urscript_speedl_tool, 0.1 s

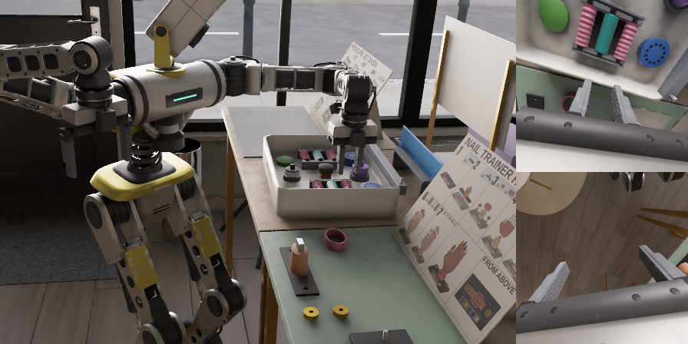R -289 476 1060, 0 100 0, 70 0 71, 110. L 249 606 1363, 0 100 0, 98 0 19, 32. Base. Camera 740, 2 42 91, 100 -4 0

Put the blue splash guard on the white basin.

speedl(in_tool([0.000, 0.000, 0.000, 0.00, 0.00, 0.00]), a=5) # right
rq_move(0) # right
speedl(in_tool([0.112, 0.203, -0.046, 0.01, 0.00, 0.03]), a=5) # left
rq_move(180) # left
set_base([0.000, 0.000, 0.00])
